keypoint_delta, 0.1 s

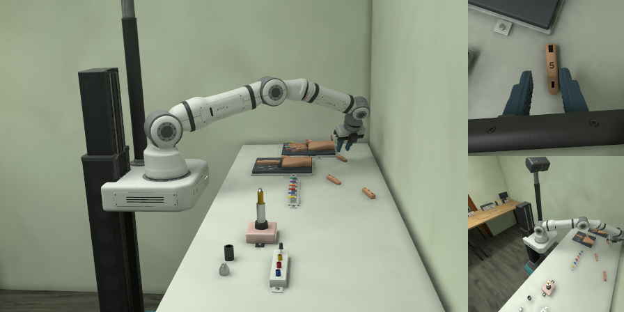R 423 521 2100, -16 82 55, 96 -1 28, 30. Base. Camera 581, -1 25 97, 100 4 0

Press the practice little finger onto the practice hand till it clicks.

R500500500 B500500500
